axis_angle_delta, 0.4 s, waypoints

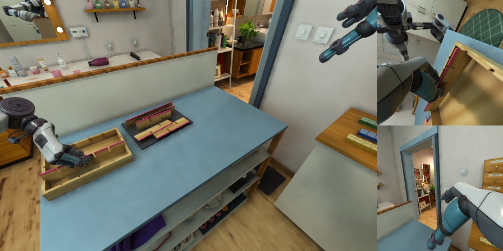R 680 -279 1328, 62 38 -69, 77 -48 42, 119, tips 21 -14 152, 30 130 154, 6 130 155. L 563 456 911, 36 -49 -80, 76 65 -6, 0, tips 22 -49 153, 29 -68 154, 6 -69 153. Base. Camera 222 11 1398, 77 10 -63, 13 -99 0

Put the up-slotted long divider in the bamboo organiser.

right position: 0.0 0.0 0.0; thumb: 0.0 0.0 0.0; index: 0.0 0.0 0.0; middle: 0.0 0.0 0.0
left position: 0.0 0.0 -1.4; thumb: 0.3 -1.7 -0.7; index: 0.0 1.2 -0.5; middle: 0.0 0.5 -0.2
base: 0.0 0.0 0.0
